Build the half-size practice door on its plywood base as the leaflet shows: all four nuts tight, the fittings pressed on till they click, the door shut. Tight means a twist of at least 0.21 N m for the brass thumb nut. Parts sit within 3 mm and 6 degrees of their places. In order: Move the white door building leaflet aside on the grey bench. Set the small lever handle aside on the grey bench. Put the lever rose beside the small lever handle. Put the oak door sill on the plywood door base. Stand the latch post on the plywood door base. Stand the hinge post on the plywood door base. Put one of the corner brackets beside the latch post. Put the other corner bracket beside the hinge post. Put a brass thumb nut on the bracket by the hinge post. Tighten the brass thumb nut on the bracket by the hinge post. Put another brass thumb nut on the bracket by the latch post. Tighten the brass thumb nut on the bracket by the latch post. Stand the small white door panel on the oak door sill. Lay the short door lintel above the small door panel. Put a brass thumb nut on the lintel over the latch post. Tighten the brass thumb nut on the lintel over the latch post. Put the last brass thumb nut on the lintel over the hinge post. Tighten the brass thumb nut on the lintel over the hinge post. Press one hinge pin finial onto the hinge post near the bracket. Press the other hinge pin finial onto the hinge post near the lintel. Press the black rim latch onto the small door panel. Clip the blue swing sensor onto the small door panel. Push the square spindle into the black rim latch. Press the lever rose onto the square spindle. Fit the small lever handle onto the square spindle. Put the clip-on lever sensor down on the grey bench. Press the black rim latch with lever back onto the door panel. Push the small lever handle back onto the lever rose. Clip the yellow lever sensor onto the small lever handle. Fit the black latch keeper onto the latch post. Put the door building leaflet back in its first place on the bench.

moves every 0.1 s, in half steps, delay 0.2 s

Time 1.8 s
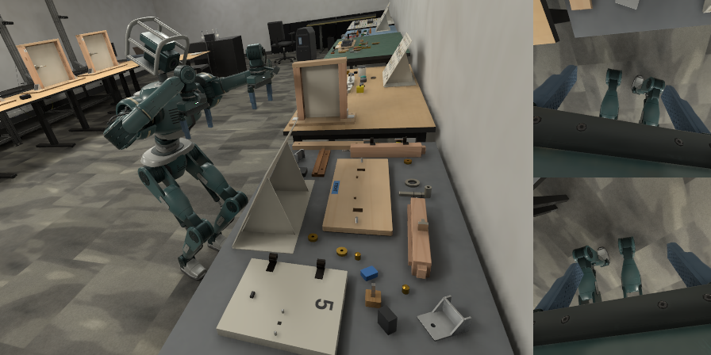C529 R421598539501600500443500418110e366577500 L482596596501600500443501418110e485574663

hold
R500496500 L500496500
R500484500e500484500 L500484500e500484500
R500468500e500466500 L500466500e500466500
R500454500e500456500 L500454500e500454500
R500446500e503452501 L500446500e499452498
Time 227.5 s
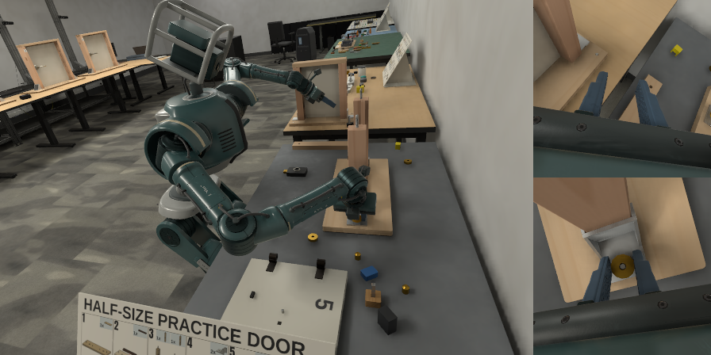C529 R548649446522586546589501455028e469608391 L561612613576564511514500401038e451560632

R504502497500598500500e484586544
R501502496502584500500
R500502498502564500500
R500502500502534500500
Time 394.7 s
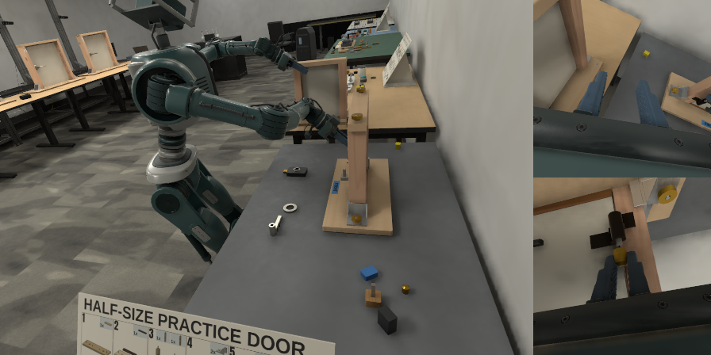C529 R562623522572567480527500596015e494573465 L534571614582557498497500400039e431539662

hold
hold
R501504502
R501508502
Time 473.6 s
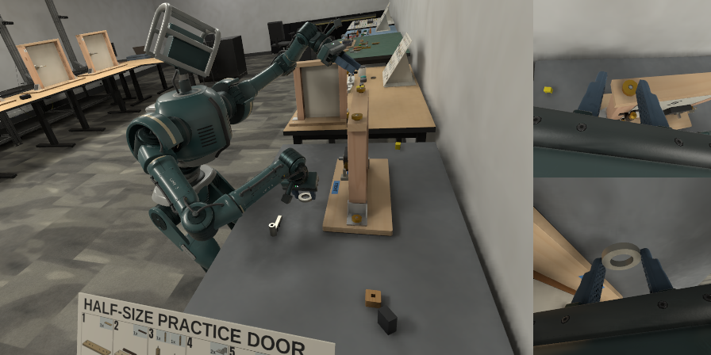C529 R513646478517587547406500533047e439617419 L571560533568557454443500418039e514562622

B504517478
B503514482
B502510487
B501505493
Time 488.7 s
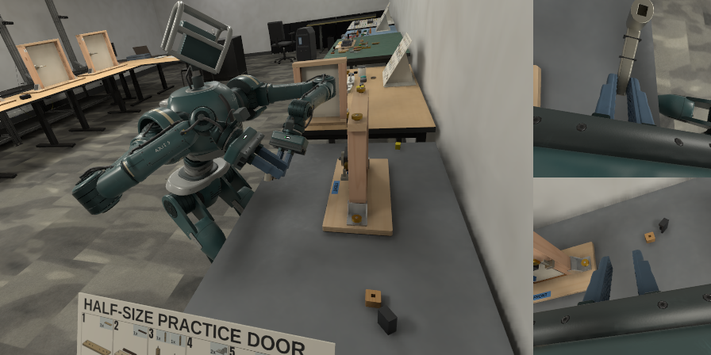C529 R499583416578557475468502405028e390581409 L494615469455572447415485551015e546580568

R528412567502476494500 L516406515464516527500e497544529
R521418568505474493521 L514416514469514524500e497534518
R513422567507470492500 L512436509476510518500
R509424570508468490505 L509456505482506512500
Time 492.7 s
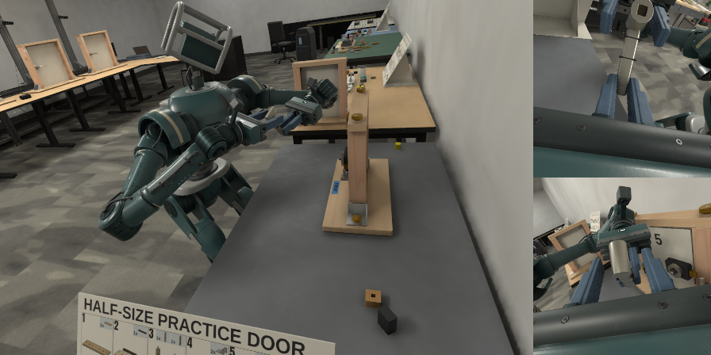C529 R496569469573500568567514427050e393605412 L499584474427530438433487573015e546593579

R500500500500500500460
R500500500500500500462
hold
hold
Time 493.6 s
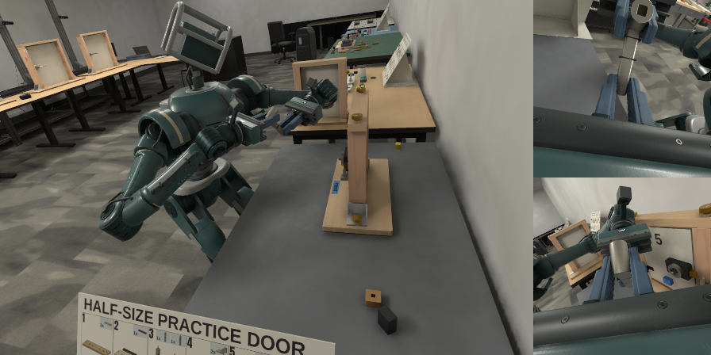C529 R496569469573500568567514427020e393605412 L499584474428530438432487573016e546593579

hold
L507498505
L518492514
L531488525
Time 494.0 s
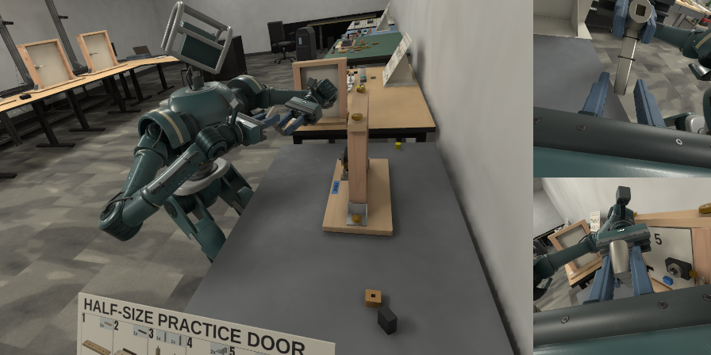C529 R496569469573500568567514427020e393605412 L499584475427530438432487573033e546593579

L542484536
L542482536
L532486528e500490523
L519492516
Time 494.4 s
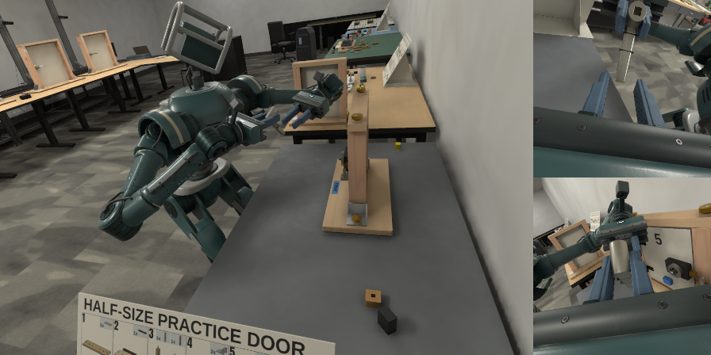C529 R496569469573500568567514427020e393605412 L506581481428530438432487572033e546593583

L508496507
hold
hold
hold
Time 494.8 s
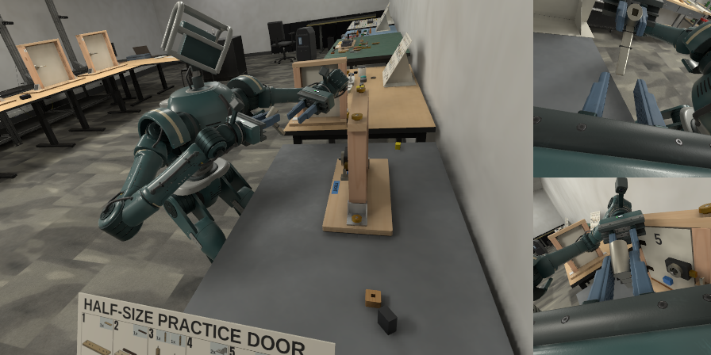C529 R496569469573500568567514427020e393605412 L510579484427529438432487573033e546592587

hold
hold
L498500499
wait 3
R519502496509508514500 L506484500501496492500
R538506496518516531500 L513466499500492483500
R550512494526522538500 L523448500502486473500
R554522493532524540500 L534438500505480465500
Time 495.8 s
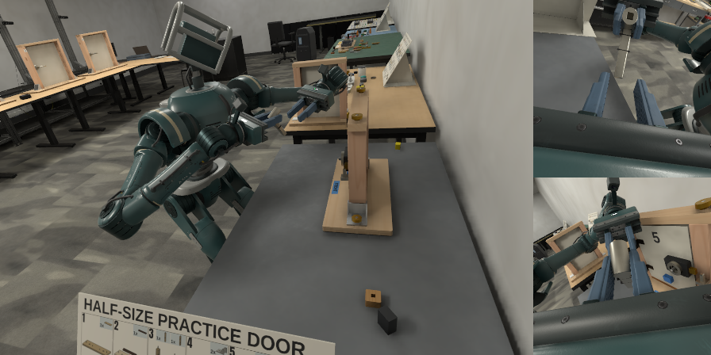C529 R499569469576503565563522426020e393604412 L510577484430533436431490571033e546590587

R551532496536526540500 L547436501502472467500
R548540499538528536500 L558446501501464470500
R543548504537528532500 L568454503499460476500e491446529
R539552509539528528500 L573458505498458478500
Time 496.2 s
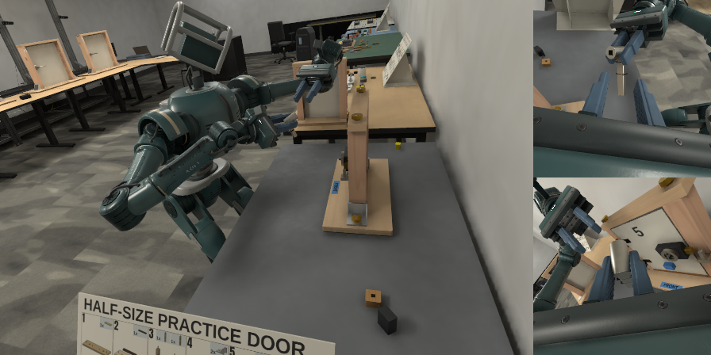C529 R510575468584512553539555426020e399595409 L519564484451548427419506558033e546578588

R535556514541526522500 L577464511496456483500
R531556519544526519500 L579470518494454489500
R526558521544524513500 L580476525492452493500
R522560526546522509500 L579480529492452493500
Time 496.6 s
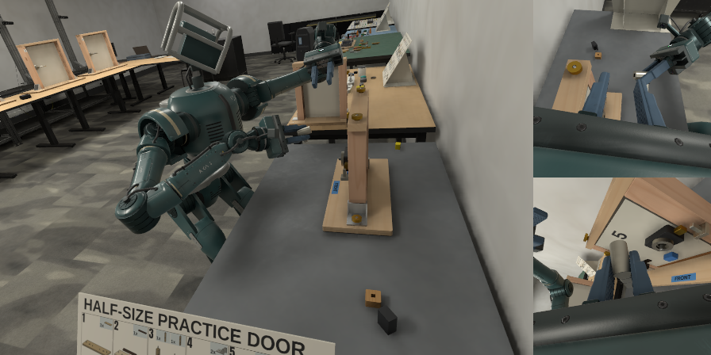C529 R518586470591515540512580441020e407600410 L535556486484551415406519529033e544568594

R518564531545520505500 L577484534493454497500
R515564534544518502500 L574490542491454501500e485498545
R510568536543514500500 L572494547486454503500e481500548
R508570535539510498500 L568500550486454503500
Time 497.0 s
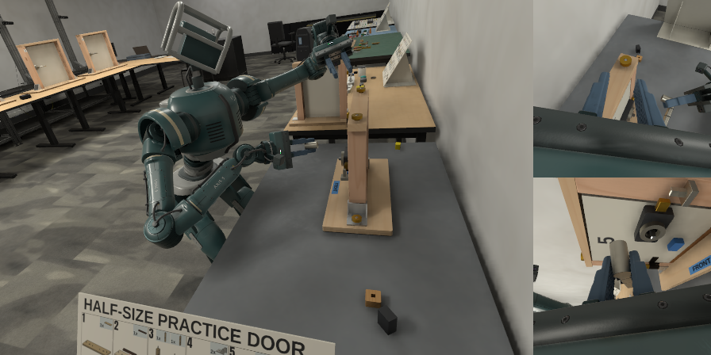C529 R523600476595509530500595470020e413622421 L552552492516546413403523494033e541566603

R517560528531506497500 L567508554487456506500
R528546517523504496500 L563516559488456508500
R533526504513502499500 L559524564487458510500
R530510494 L555526564486460509500
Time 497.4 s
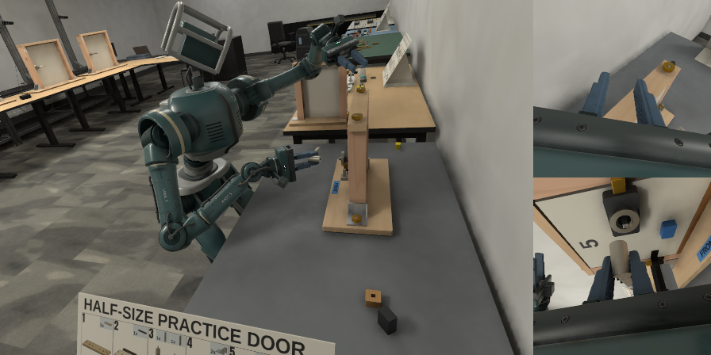C529 R526613482597501525500600497020e410643439 L567552504544538419410517460033e538568612

R519500495 L552528565484460509500
L549528562484462507500
L536522551487470506500
L525516535490480503500
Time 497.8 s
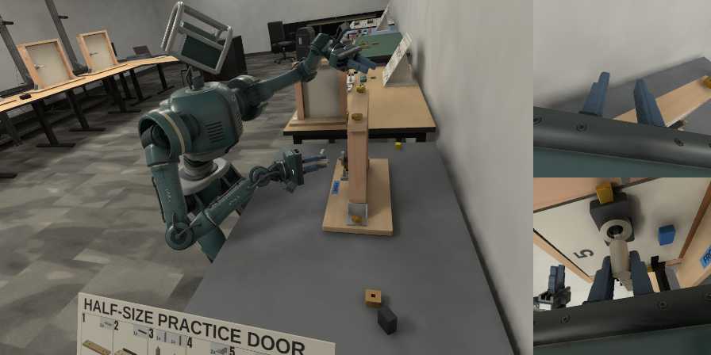C529 R532616482597500524500600501020e413645443 L579558518565533431426505433033e533572621

R500500500 L512508518496490500500
L504502506499496502500
hold
hold
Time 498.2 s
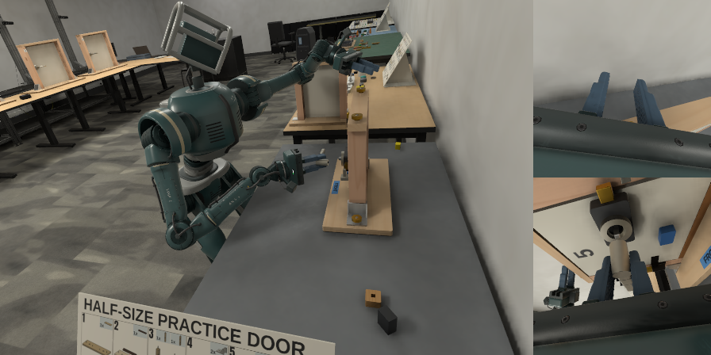C529 R531615482597500524500600501020e414645443 L583561525572531438435500424033e531575626

R510498506500498500500
R521498512501496498500e523488492
R527496515499494497500e528484487
R527496513499492497500e530486490
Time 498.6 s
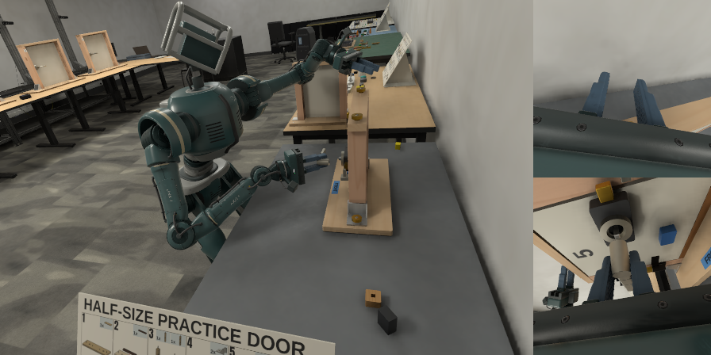C529 R533615483597499525500600501020e414645443 L583561524572531438435500424033e531575625

R522496509e524490494
R516498502
R509500499
hold
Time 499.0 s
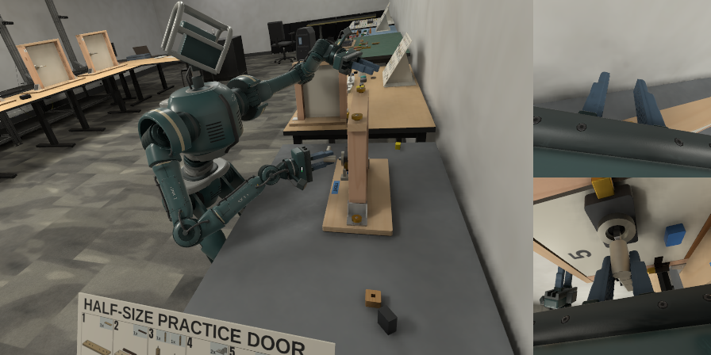C529 R538615485596498529502600500020e420642441 L583561524572531438435500424033e531575625

hold
hold
R504498500
R511498498
R514498497
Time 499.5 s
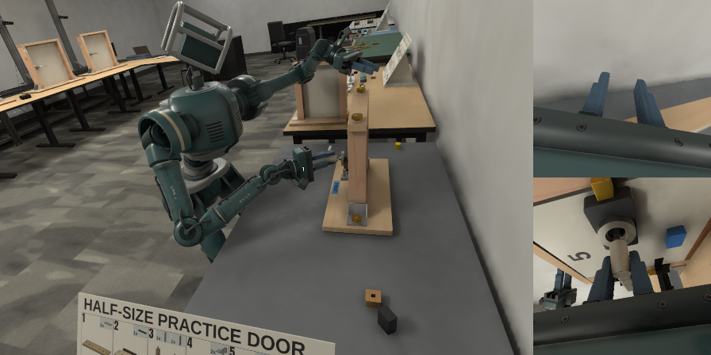C529 R539615485596498529502600500020e421642441 L583561524572531438435500424033e531574625

R512498496
R508500497500498500500
hold
hold
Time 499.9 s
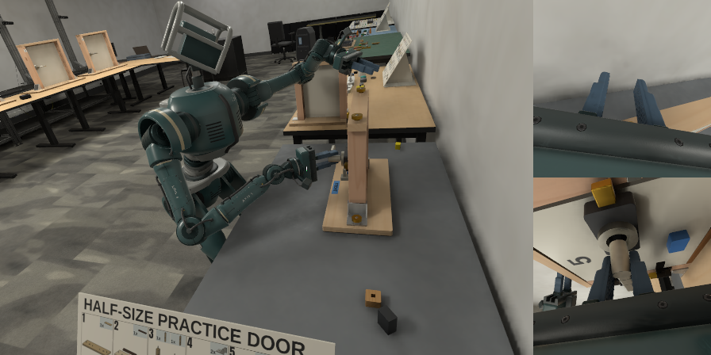C529 R542614484596498529502600500020e424641441 L583561524572531438435500424033e531575625

hold
R509498499
R516498498
R519498496
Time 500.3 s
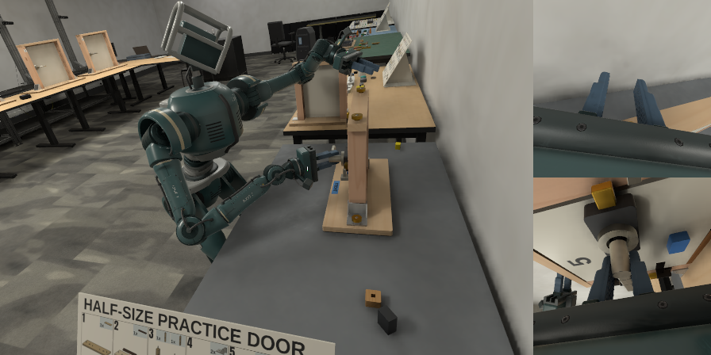C529 R542614484595498530502600500020e424640440 L583561524572531438435500424033e531574625

R519498496
hold
R514500497
hold
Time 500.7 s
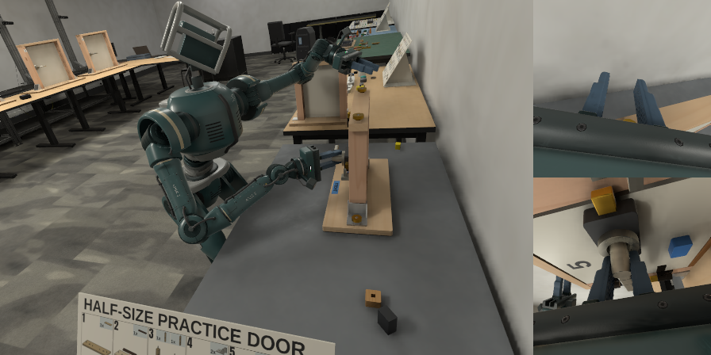C529 R544614484595499530501600500020e426639440 L583560524572531438435500424033e531574625

hold
R507500498
R500498500500502500515
R500498500500502500513 L503502499
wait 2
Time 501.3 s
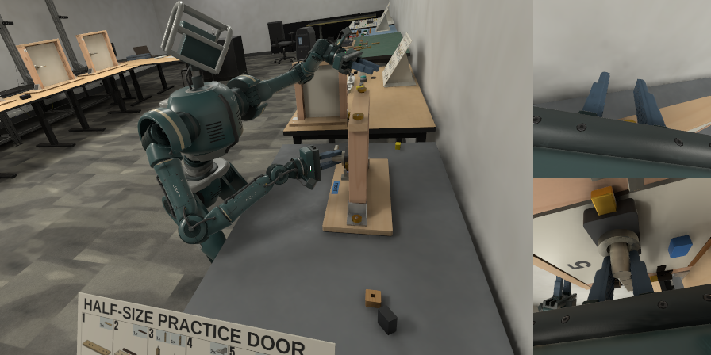C529 R544614484595499530501600501022e426639440 L583561524572531438435500424033e531574625

R500504500
R491504501
R478502500
R468502500
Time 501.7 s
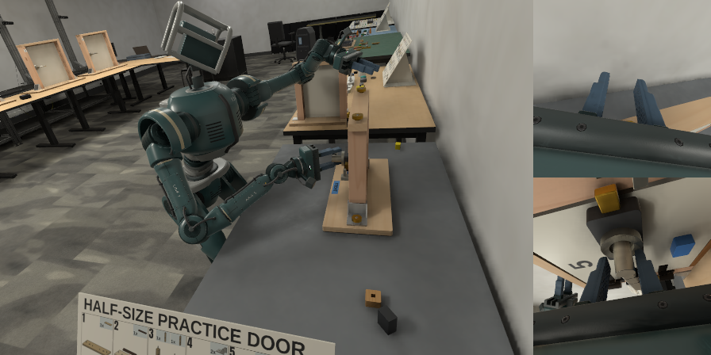C529 R544614484596499530501600501033e426640440 L583561524572531438435500424033e531574625

R463500501
R469500503
R475500503
R487500501
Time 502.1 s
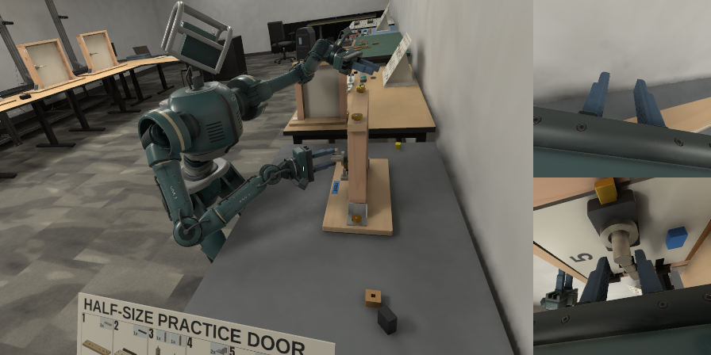C529 R538614484596499529501600500033e421641440 L583561524572531438435500424033e531575625

hold
hold
R500500500500500500467
hold
hold
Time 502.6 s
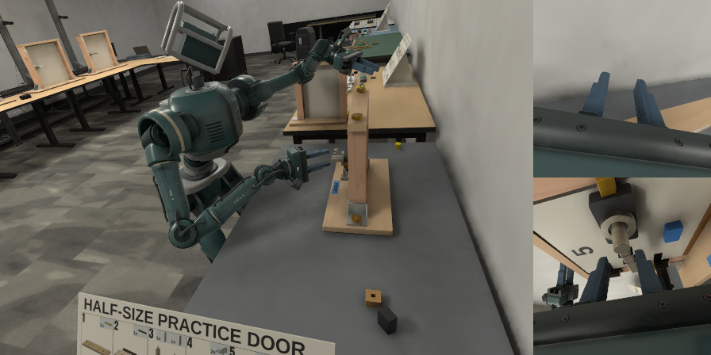C529 R535614484596499529501600500033e418642440 L583561524572531438435500424033e531574625

hold
hold
hold
hold
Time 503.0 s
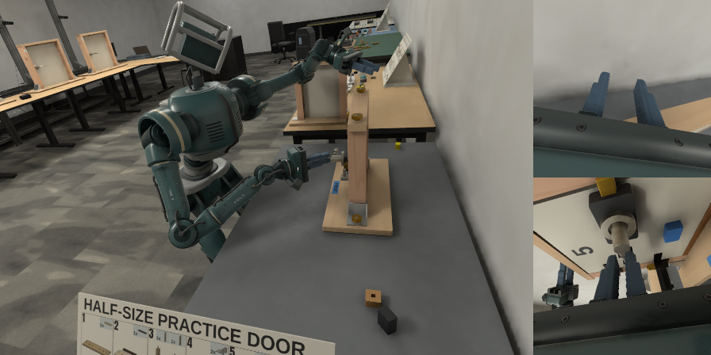C529 R535614484596499529501600500006e418642440 L583561524572531438435500424033e531574625

hold
R507500498
R514500497
R519500496
R516500498
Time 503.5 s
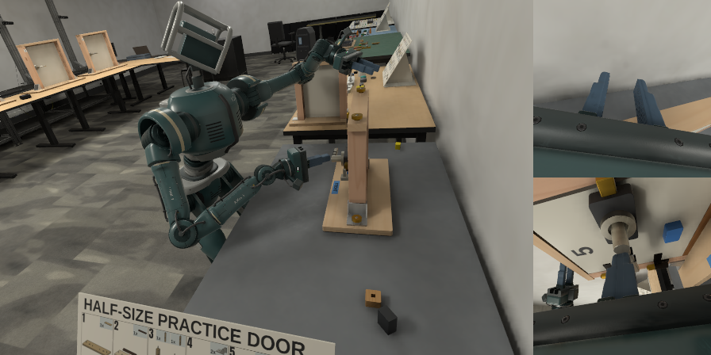C529 R535614484596499529501600500000e418642440 L583561524572531438435500424033e531574625

R514502497
hold
hold
R495502502 L509498516507494503500
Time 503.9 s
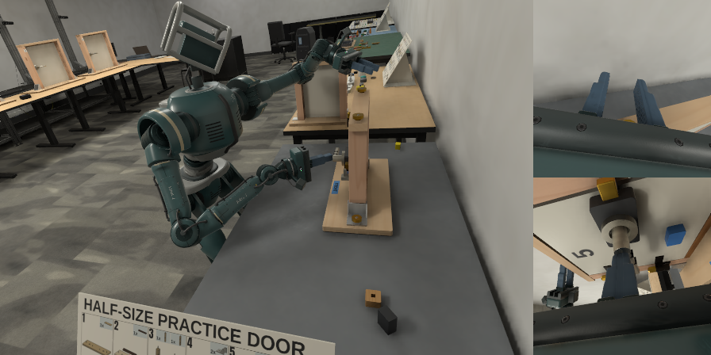C529 R537614484595498530502600501000e420641440 L583560524572531438435500424033e531574625

R473502503 L517494534514484508500
R446500494 L525494552522474511500
R427500478496502500500e427490472 L533502564528470515513e508476484
R428500448480508503500 L539524565526476521500
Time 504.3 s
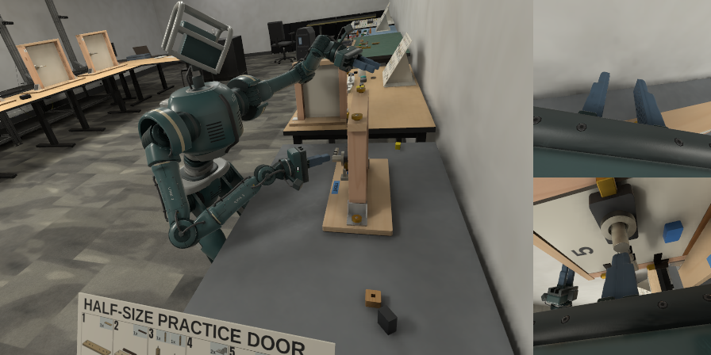C529 R533614484596499529501600500000e418642440 L585560529576538447441503419033e531574625

R439498419462516509500 L544546562520484525512
R451494399449522515500 L550570558518488526500
R457492391444522517500 L553584553516490525500
R458492387443520519500 L550590549515490527500
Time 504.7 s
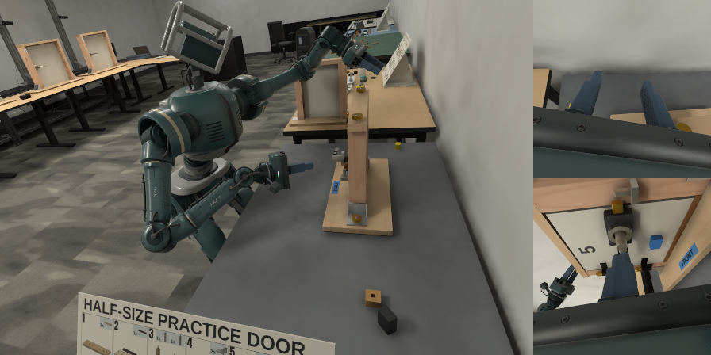C529 R519614471598508521496598481000e402637432 L594566543575558467453510412050e532571623

R459492385445516521500e450398440 L544592547515490527500
R456490386443514525500e452394451 L542594542511494526500
R456490386444514528500e453404467 L538598540508496524500
R455490390445510530500 L534598539506498524500
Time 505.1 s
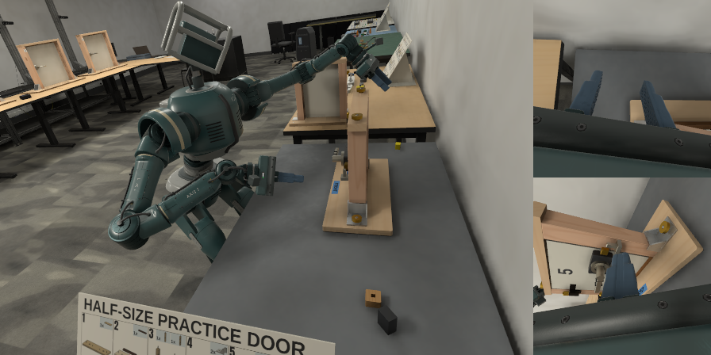C529 R509612447596527500478580445000e391618418 L604586554563575479457511410050e532574623

R454492388448508534500 L533600536506500524500
R454492388449506536500 L531600536506500524500
R454492392451504537500 L530600538506500524500
R458490402456502536500e489478500 L531600536504500523500e516510476
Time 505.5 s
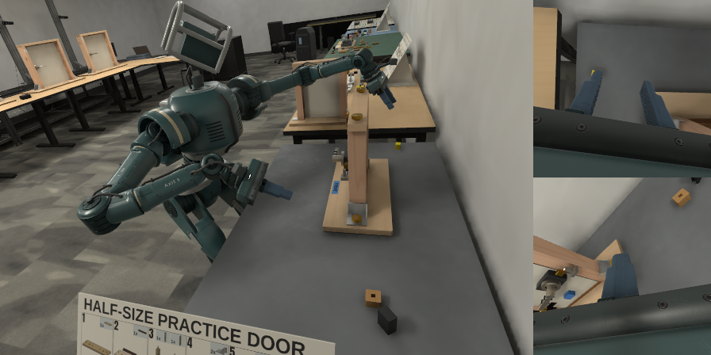C529 R499610423587544478458545421000e381599413 L612608562548586483456507410050e533577622

R464492415464502533500e492478499 L529598535504498523500
R473494438475502525500 L528586532505498521500
R481494456483502517500 L523576528505500519500
R491500479490500509500 L516556519504500512500
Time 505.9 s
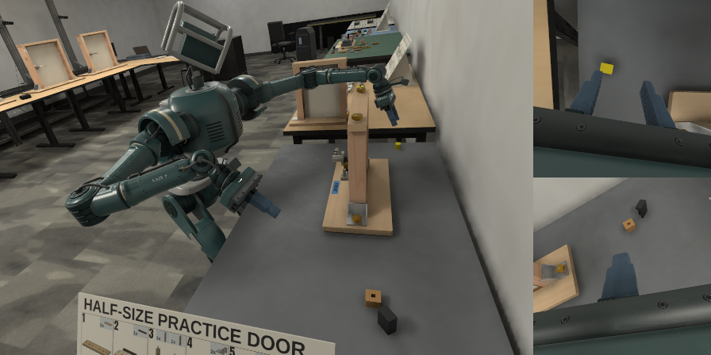C529 R491608403574555462449508414000e377592413 L618629570532594486456502410050e536580617

R498500493497500503500 L510536513502500507500
L505516508500500504500
hold
hold
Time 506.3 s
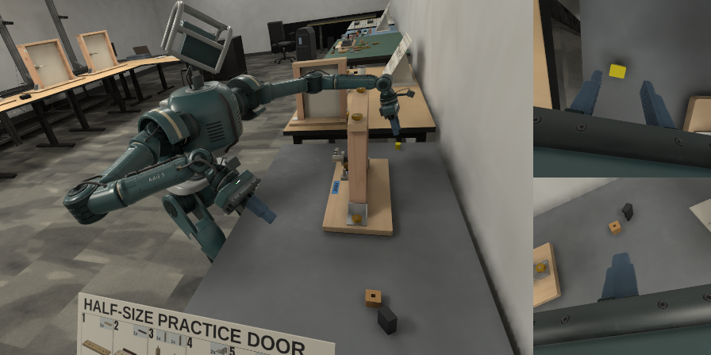C529 R489608399571557458449500414000e377590413 L621640574523597488456500410050e540583610

hold
L502512501501498498500
L504528501
L504540501502498501500
L504546500
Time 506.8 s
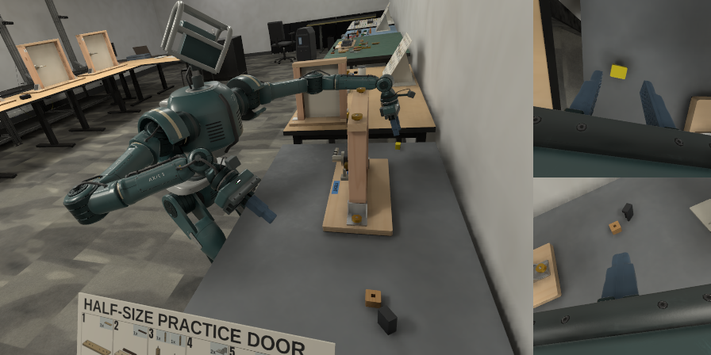C529 R489608399571557458449500414000e377590413 L622641574523597488456500410050e540584610

L504546500
L504542500
L504534500
L503528499
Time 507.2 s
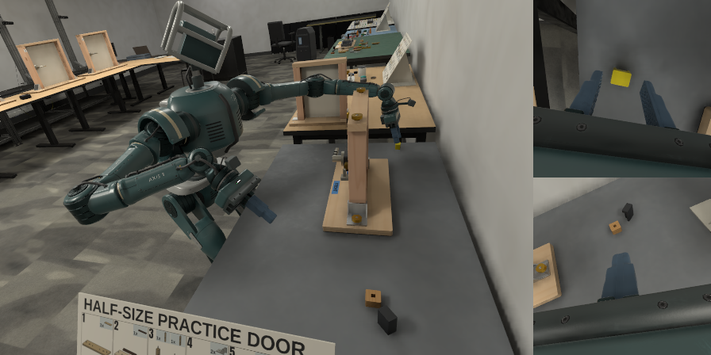C529 R489608399571557458449500414000e377590413 L623650574523597489457500410050e541588607

L503516499
hold
hold
L500498500501498498460
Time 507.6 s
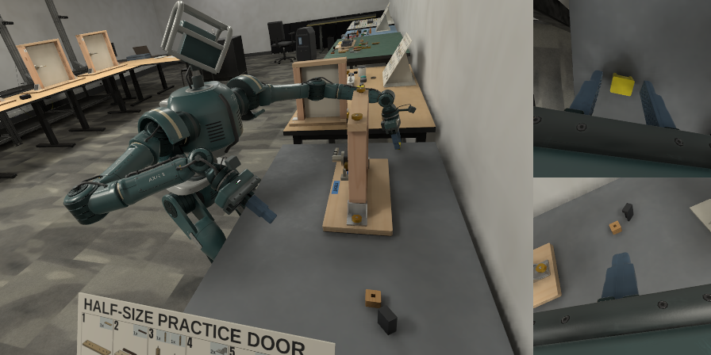C529 R489608399571557458449500414000e377590413 L623656574523597489457500410050e541590605

L500498500501498498460
L499500502500500500460
L500500500500502500465
L500500500500500500500
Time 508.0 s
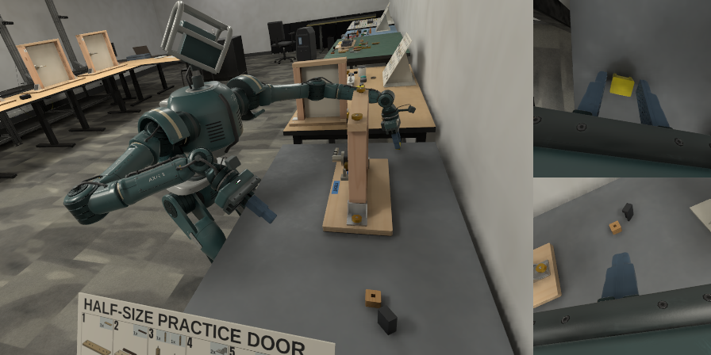C529 R489608399571557458449500414000e377590413 L623656574524597490458501409035e541590606

hold
hold
hold
L500482500
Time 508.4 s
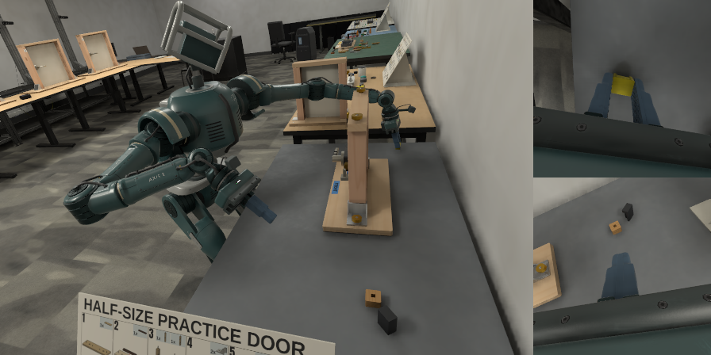C529 R489608399571557458449500414000e377590413 L623656574524597490458501409025e541590606

L500462500
L497436497
L494418493
L481404484e494460521
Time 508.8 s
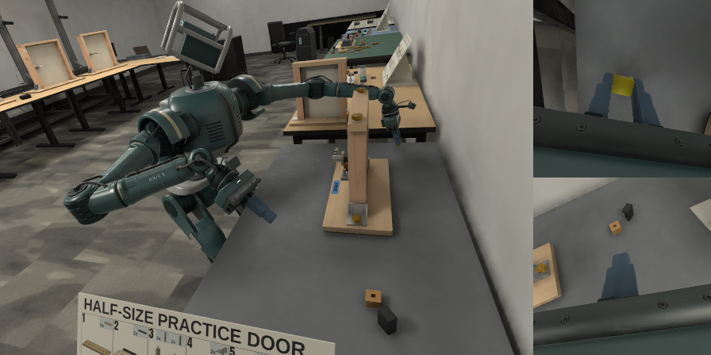C529 R489608399571557458449500414000e377590413 L623650574524597490458501409025e541589607

L468398472
L460398465501500498500
L459402463
L458402460
